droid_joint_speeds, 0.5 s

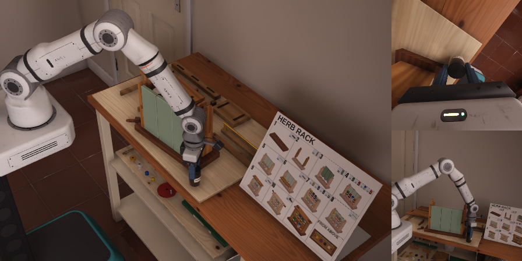R joints 50 52 94 0 33 4, 427 -445 71, 0 -1 -100, -81 -59 0, 41. Torso joints 598. Base. Camera -328 -1443 1310, 46 61 -65, 80 -61 0

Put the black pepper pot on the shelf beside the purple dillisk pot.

[0.02, -0.23, 0.09, 0.01, 0.15, -0.21, 0.72, 0.000, 0.000, 0.000, 0.000]
